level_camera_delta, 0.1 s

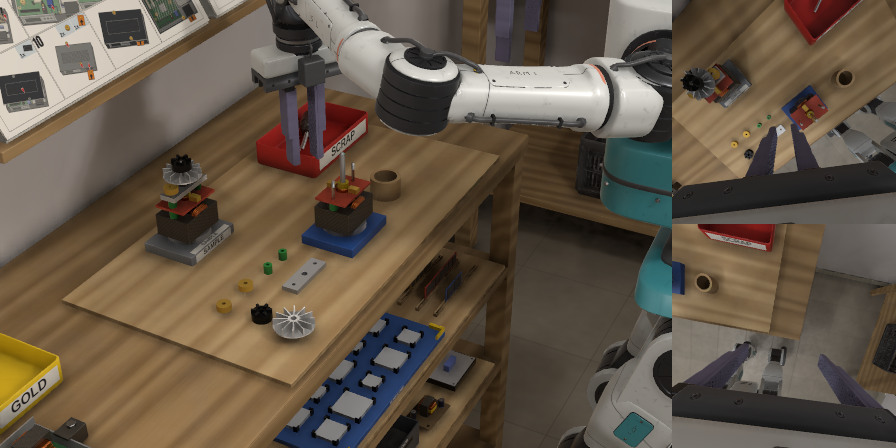R 283 750 1736, 0 100 0, 46 0 89, 128. L -65 780 1418, 1 100 0, 88 0 47, 26. Base. Camera 955, -1 54 84, 100 3 0

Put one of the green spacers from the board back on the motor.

R500500500 L472532480501545501500 B500500500
